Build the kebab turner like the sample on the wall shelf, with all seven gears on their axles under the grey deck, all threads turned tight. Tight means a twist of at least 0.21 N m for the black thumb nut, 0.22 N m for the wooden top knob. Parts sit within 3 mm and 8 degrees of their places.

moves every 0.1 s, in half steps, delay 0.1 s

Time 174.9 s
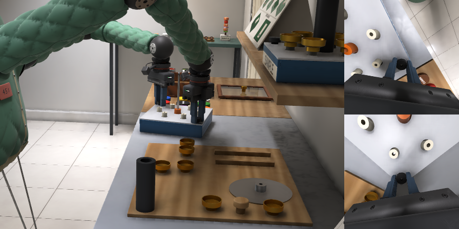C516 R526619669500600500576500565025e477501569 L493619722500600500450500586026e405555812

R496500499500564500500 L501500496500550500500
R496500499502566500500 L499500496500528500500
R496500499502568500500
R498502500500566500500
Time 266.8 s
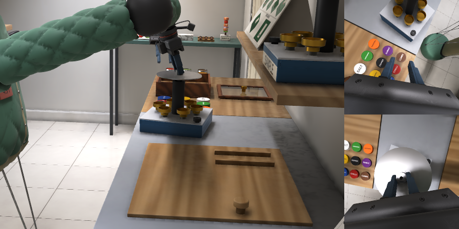C516 R510582696531594511533500406026e485519564 L496585763509588453402499481037e373570818

R493496503
R492496501
R490496496
R491496492
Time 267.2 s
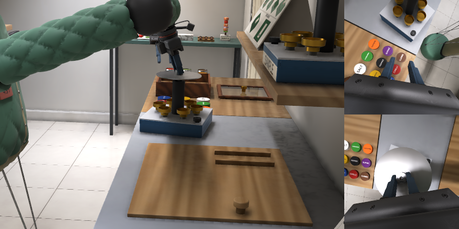C516 R509582696532594511533499406026e485518564 L496585763509588453402499481037e373570818

R493494491
R495494495
R496496497
R496500499
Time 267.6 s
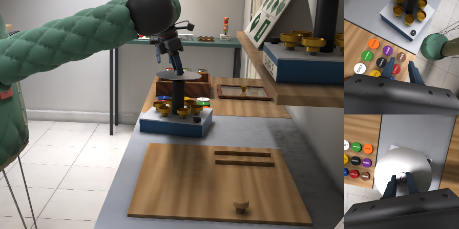C516 R509582696532594511533500406026e485518563 L496585763509588453402499480037e373570818

R496504499
R496504499
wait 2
R494500497
R493498495
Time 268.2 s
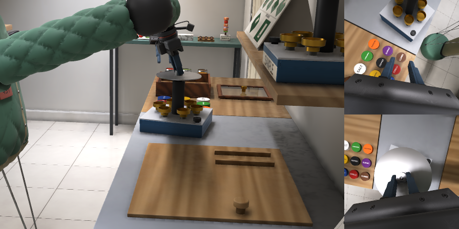C516 R509582696532594511533500406026e485519563 L496585763509588453402499481037e373570818

R495498493
R497498493
R499498496
R500498498
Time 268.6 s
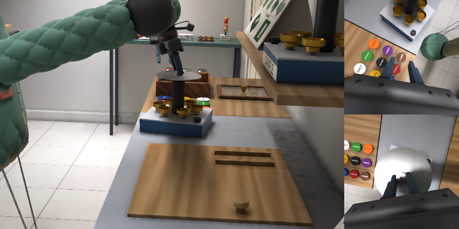C516 R509582696532594512533500406026e485519563 L496585763509588453402499480037e373570818

R500498502
R495496503
R492496501
R490496498
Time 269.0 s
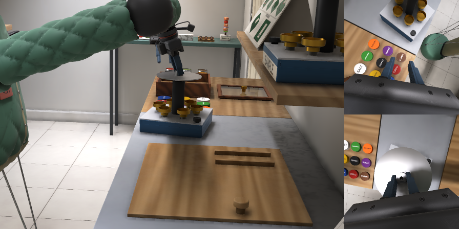C516 R509582696532594511533500406026e485519564 L496585763509588453402499481037e373570818

R491496494
R491496492
R495494491
R497494491
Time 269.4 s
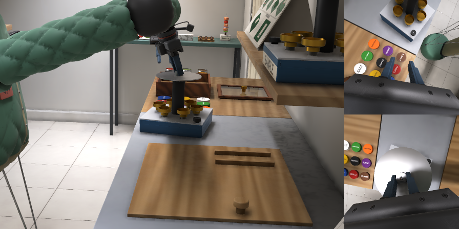C516 R509582696532594512533500406026e485519563 L496585763509588453402499480037e373570818

R501494494
R502494498
R500496502
R497496506
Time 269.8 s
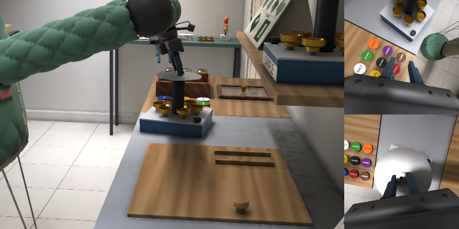C516 R510582696532594511533500406026e485519563 L496585763509588453402499481037e373570818

R491496503
R488496500
R492496497
R497496495
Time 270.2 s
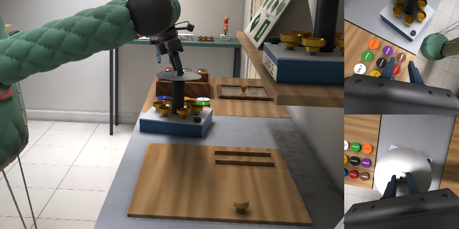C516 R509582696532594511533499406026e485519564 L496585763509588453402499481037e373570818

R497500495
R497506495
hold
R496500497
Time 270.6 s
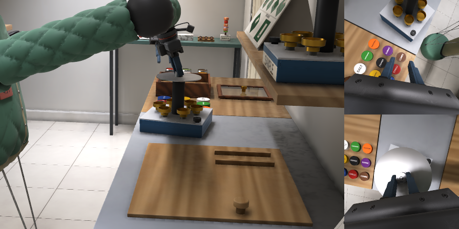C516 R509584696532594511533500406026e485520563 L496585763509588453402499480037e373570818

hold
hold
R496504497
R496512497
R496514497
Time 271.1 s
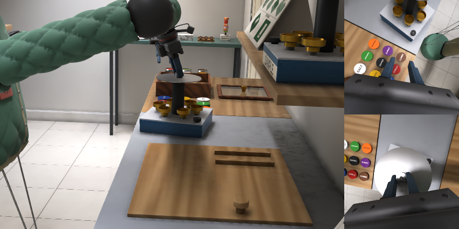C516 R509585696532594511533500406026e486520563 L496585763509588453402499481037e373570818

R496510497
R496504497
hold
hold
R496502497498500500518
